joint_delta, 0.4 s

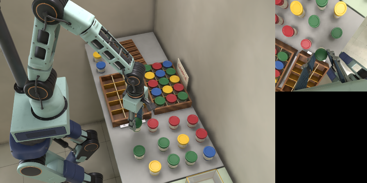R joints 10 13 -8 127 3 39 18, 379 -112 105, 1 0 -100, -63 -78 -1, 48. Torso joints 315. Base. Camera 255 -836 1130, 12 65 -75, 98 -18 0

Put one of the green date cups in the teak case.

R413428536555476517639496
